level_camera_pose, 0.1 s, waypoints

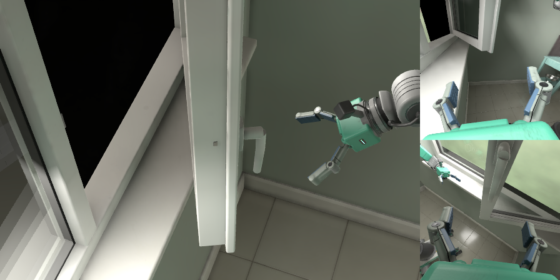R 158 1001 697, -82 57 -7, -9 0 100, 116. L -163 1280 390, 54 10 84, 81 -34 -48, 116. Camera 2355, -1 81 58, 100 1 0
R539750424418557493491500600116 L459820348554510584581466452116

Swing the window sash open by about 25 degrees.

L459820348554509584581466452116
